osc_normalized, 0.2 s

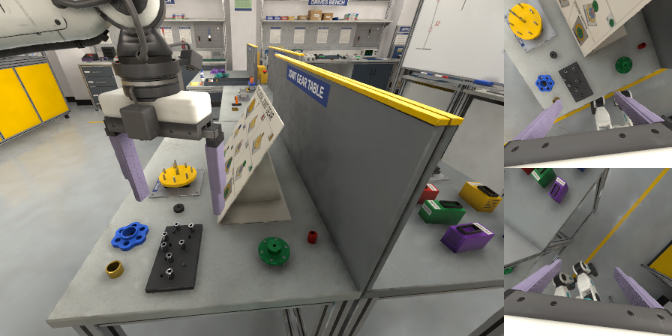R 310 -340 230, 0 0 -100, -64 -77 0, 128. L 392 202 188, 0 0 -100, 0 -100 0, 128. Base. Head 14 32. Camera 157 21 413, 83 20 -52, 24 -97 0

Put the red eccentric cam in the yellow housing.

[0.000, 0.000, 0.000, 0.000, 0.000, 0.000, -1.00, 0.000, 0.000, 0.000, 0.000, 0.000, 0.000, -1.00, 0.051, 0.000, 0.005, 0.000, 0.000]
